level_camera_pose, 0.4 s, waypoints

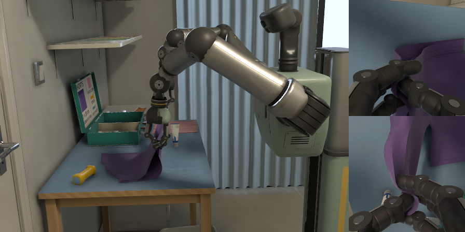R -61 347 1574, -10 99 0, -99 -10 -2, 0, tips 0 0 140, 23 -2 143, 0 14 148, -23 -8 139. L -79 434 1317, -9 100 0, -100 -9 -2, 0, tips 0 -1 139, 23 8 139, 0 -15 149, -23 1 143. Base. Camera 1352, -1 24 97, 100 3 0
R485587644490599500401490498000t500500500i500500500m500500500r500500500 L480608579491600500400491498000t500500500i500500500m500500500r500500500 B500500500

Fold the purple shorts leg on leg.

R483587644489599500401489497000t500519487i500494496m500476490 L479609579491600499400491498000t500483488m500524489r500507496
